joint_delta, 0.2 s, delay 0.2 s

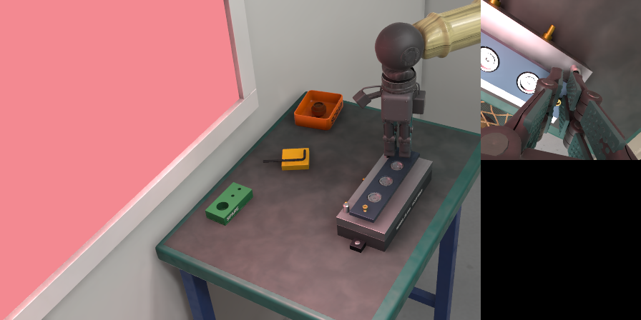R joints 113 35 79 100 109 89 -144, 731 -83 888, 0 0 -100, 46 -89 0, 8. Torso joints 402. Camera 119 808 1746, 61 -48 -62, -69 -71 -13

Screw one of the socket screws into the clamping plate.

R515502480501509489740492
